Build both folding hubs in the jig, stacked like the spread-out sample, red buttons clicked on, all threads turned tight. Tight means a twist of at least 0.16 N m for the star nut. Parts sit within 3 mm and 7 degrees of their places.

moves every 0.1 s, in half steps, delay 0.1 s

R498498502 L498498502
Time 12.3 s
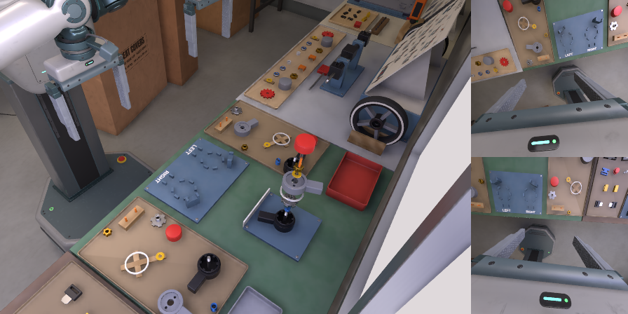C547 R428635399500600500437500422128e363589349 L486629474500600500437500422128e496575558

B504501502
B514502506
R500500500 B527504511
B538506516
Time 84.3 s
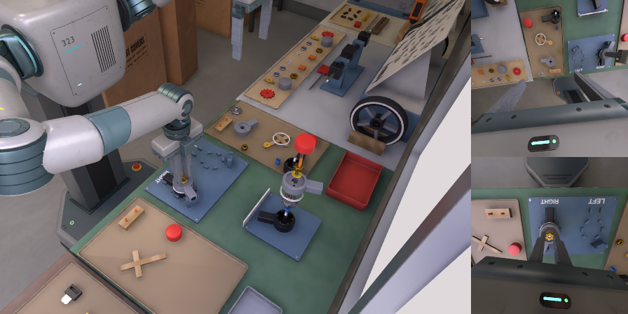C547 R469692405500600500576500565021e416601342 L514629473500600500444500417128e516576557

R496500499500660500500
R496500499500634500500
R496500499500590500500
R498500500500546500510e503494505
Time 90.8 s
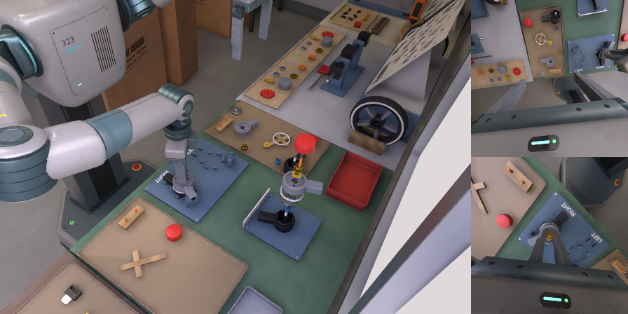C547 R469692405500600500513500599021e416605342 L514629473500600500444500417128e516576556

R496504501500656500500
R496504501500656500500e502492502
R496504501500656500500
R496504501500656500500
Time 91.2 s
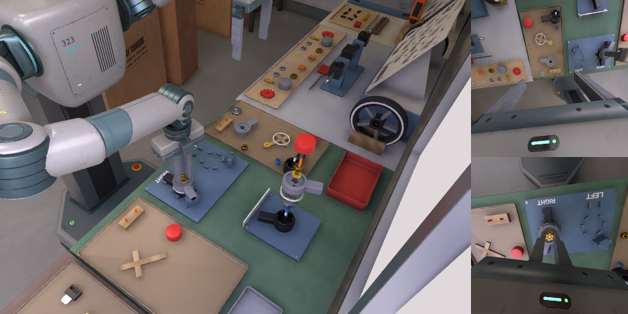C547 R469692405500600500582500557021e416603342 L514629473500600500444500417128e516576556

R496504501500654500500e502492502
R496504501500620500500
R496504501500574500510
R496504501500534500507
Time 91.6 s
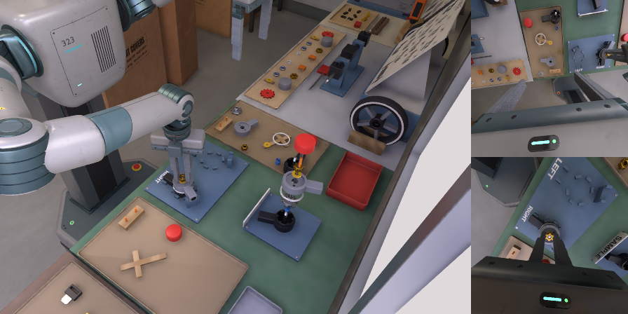C547 R469692405500600500597500476021e416601343 L514629473500600500444500417128e516576556

hold
hold
R498498500500498500500
R498498500500464500500
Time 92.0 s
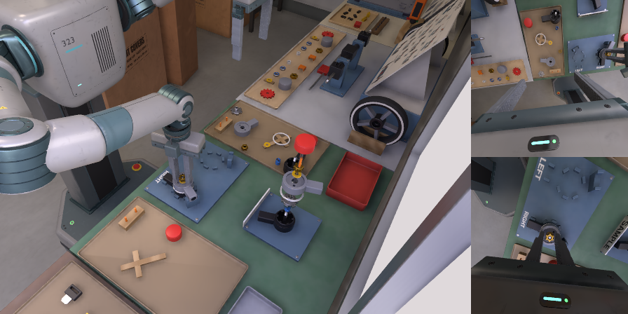C547 R469693405500600500594500467028e417601343 L514629473500600500444500417128e516576557

R498498500500418500500
R498500500500378500500e499510496
R498500500500356500500
R498498500500348500500
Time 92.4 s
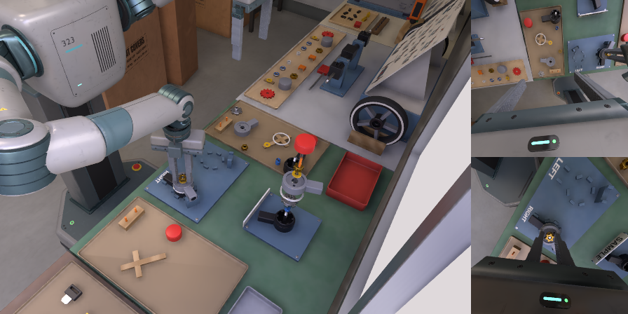C547 R469693405500600500600500499028e417602343 L514629473500600500444500417128e516576557

R498498500500346500500
R498498500500346500500e500510498
R496500499500346500500
R496498499500346500500
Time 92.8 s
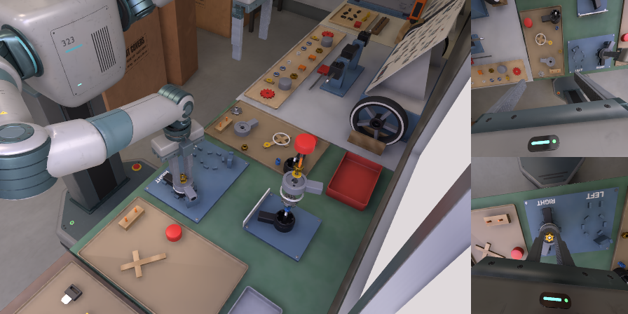C547 R469693405500600500562500579028e417604342 L514629473500600500444500417128e516576557

R496498499500346500500
R498498500500346500500e502510500
R498498500500346500500
R498498500500346500500
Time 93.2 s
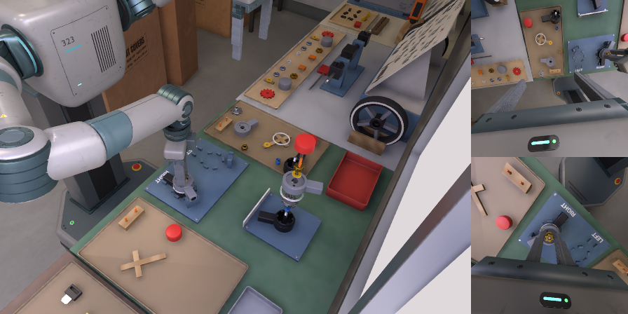C547 R469693405500600500494500600028e416606342 L514629473500600500444500417128e516576557

R498498500500344500500e498506498
R498500500500344500500
R498500500500344500500
R498500500500346500500
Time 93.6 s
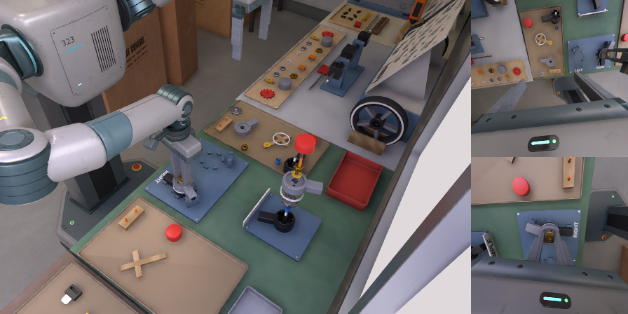C547 R469693405500600500422500563028e416606342 L514629473500600500444500417128e516576557

R498498500500346500500e498506498
R498498500500346500500
R498498502500346500500
R498498502500346500500
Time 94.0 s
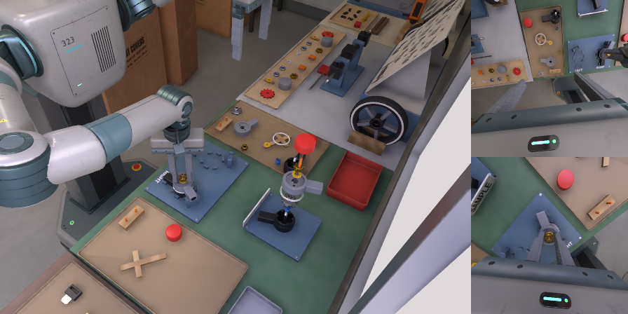C547 R469693405500600500401500485028e416608341 L514629473500600500444500417128e516576557

R498498502500346500500e502508500
R498498500500344500500
R498498500500344500500
R498500500500346500500e502508500
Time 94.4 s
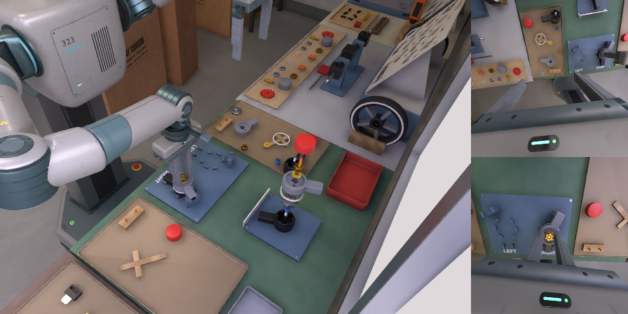C547 R469693405500600500445500417028e416609341 L514629473500600500444500417128e516576557

R498500500500374500500
R498498500500418500500
hold
hold
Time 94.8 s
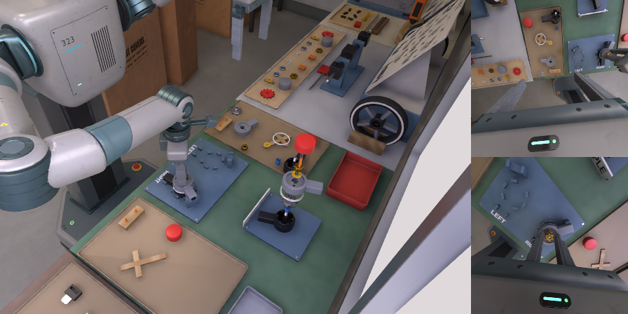C547 R469693405500600501512501401028e416610341 L514629473500600500444500417128e516576557

hold
hold
R498498500498500500487
hold
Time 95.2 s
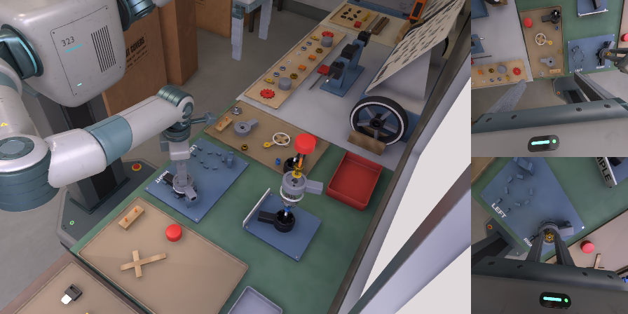C547 R469693405500600501519501402028e416610341 L514629473500600500444500417128e516576557

hold
hold
R498500500500502500492
R498500500500530500500
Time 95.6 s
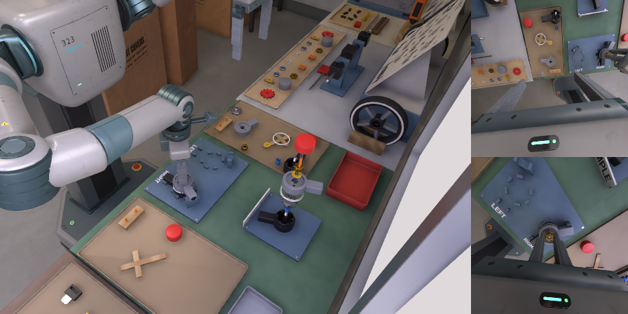C547 R469693405500600500519500402021e416610341 L514629473500600500444500417128e516576557

R498500500500574500500
R498500500500616500500e500496500
R498500500500640500500
R498500500500650500500
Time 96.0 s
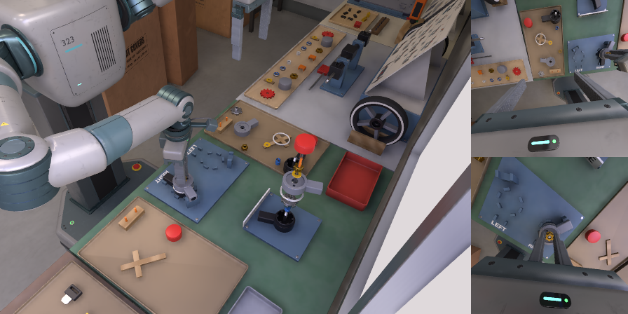C547 R469693405500600500480500402021e416610341 L514629473500600500444500417128e516576557

R496500499498652500500
R496500499500654500500e503494505
R496500499500654500500
R496500499500656500500
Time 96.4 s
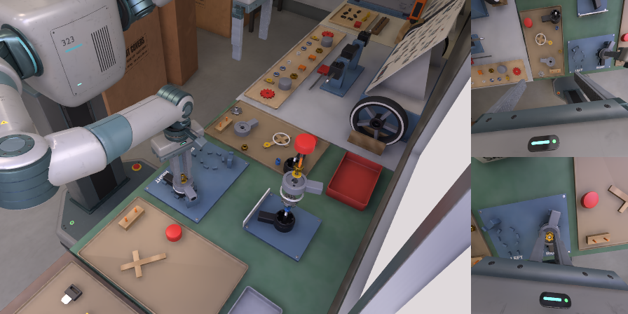C547 R469693405500600500415500447021e416609341 L514629473500600500444500417128e516576557

R496500499500656500500
R496500499500654500500e502492502
R496500499500654500500
R496500499500654500500
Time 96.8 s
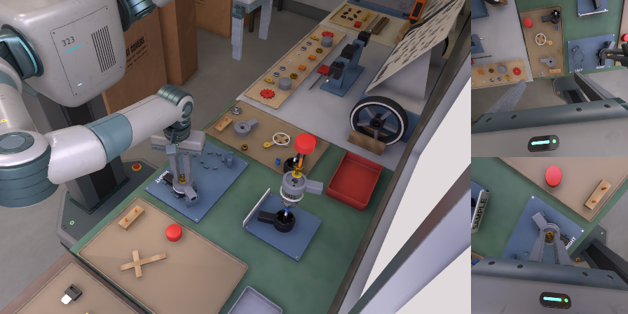C547 R469693405500600500404500527021e416608341 L515629473500600500444500417128e516576557

R496500499500656502500
R496500499500656502500e504494503
R496500499500656500500
R496500499500654500500
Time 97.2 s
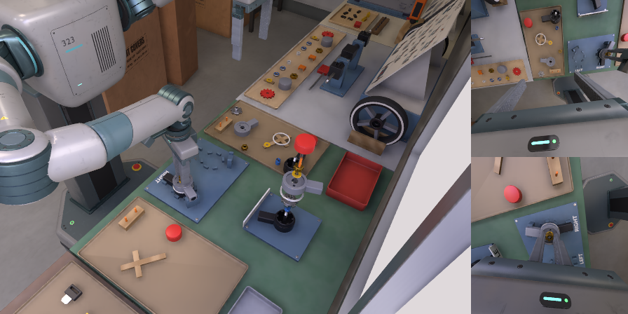C547 R469693405500600500455500589021e416607342 L515629473500600500444500417128e516576557

R496500499500654500500e503492505
R496500499500654500500
R496500499500656500500
R496500499500656500500
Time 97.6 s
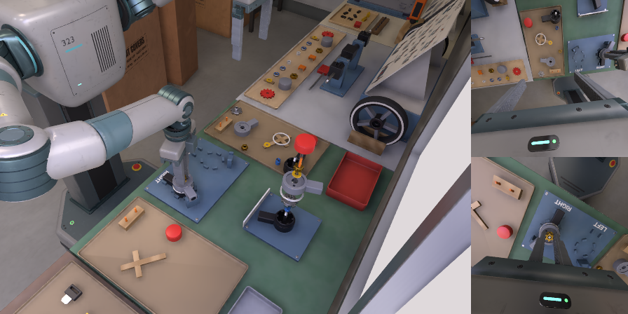C547 R469693405500600500536500593021e416605342 L514629473500600500444500417128e516576557

R496500499500654500500e503492505
R496500499500654500500
R496500501500654500500
R496500501500656500500e503490505
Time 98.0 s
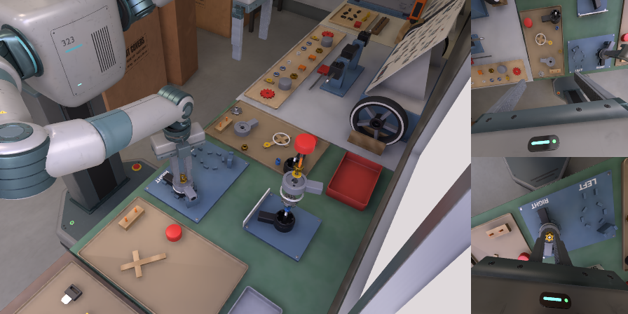C547 R469693405500600500593500537021e416604342 L514629473500600500444500417128e516576557

R496500501500634500500
R498500500500590500500
R498498500500546500510
R498498500500518500507
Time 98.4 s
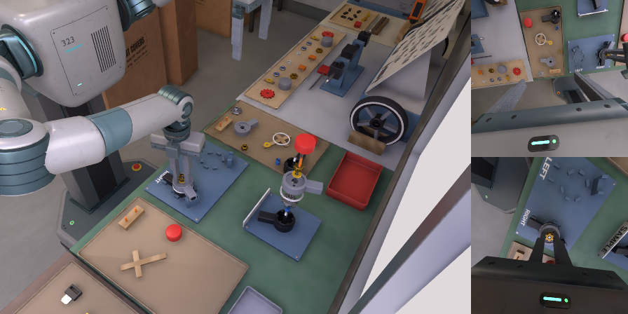C547 R469693405500600500596500471021e416602343 L514629473500600500444500417128e516576557

hold
hold
R498498500500480500500
R498498500500436500500
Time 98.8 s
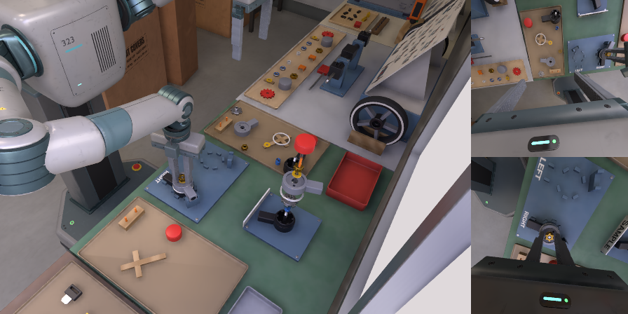C547 R469693405500600500595500469028e416602343 L514629473500600500444500417128e516576557

R498500500500392500500
R498500500500364500500e500510498
R498498500500352500500
R498498502500348500500
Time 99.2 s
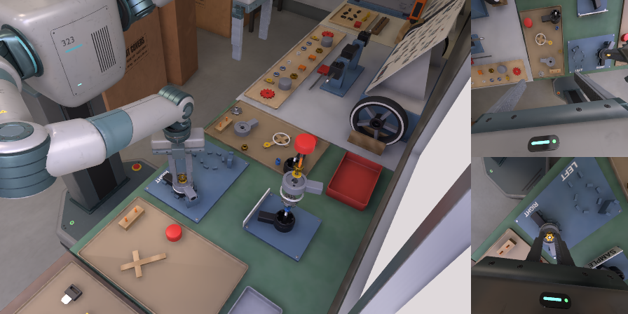C547 R469694405500600500598500520028e416603342 L514629473500600500444500417128e516576557

R498498502500346500500
R498498500500344500500e499510496
R498498500500344500500
R498498500502344500500
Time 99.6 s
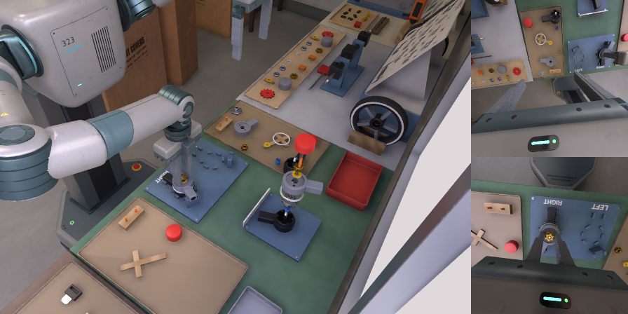C547 R469693405499600500551501586028e417605342 L514629473500600500444500417128e516576557

R498500502502346500500e500512498
R498500500502346500500
R498498500500346498500
R498498500500346498500e498506498
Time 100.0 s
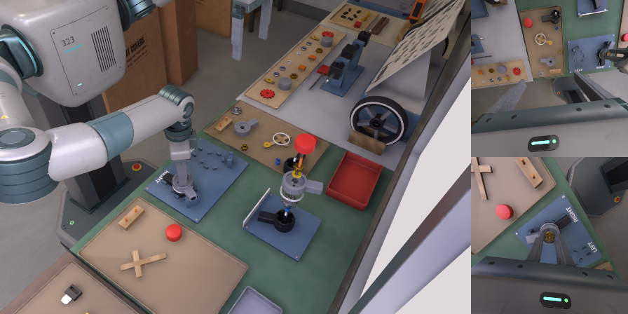C547 R469693405499600500471500596028e417606342 L514629473500600500444500417128e516576557

R496498499500344500500
R498498500500344500500
R498498500500344500500
R498498500500346500500e498506498
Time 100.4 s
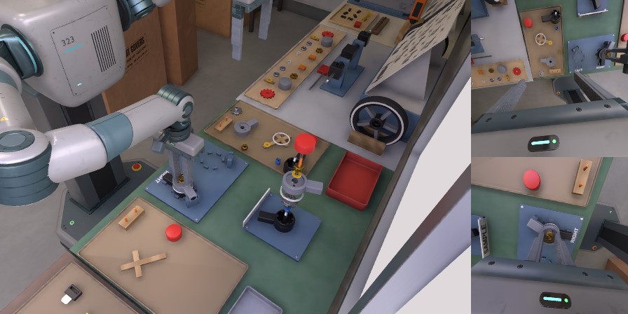C547 R469693405500600500410500543028e416607342 L514629473500600500444500417128e516576557

R498500500500346500500
R498498500500346500500
R498498502500346500500e502506500
R498498500500346500500
